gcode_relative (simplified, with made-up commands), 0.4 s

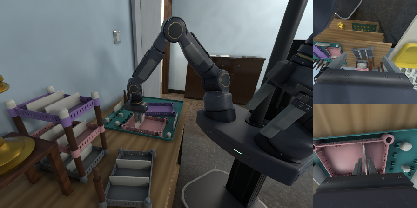R 421 -395 814, -10 -10 -99, 70 -71 0, 17. L 337 157 1104, 29 -29 -91, 71 70 0, 110. Base. Camera 683 299 1273, -43 -79 -43, -88 48 0

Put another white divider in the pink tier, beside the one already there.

T1 G91 G1 X-45.9 Y25.6 Z35.6 A-3.1 B3.2 C0.4 S25.7
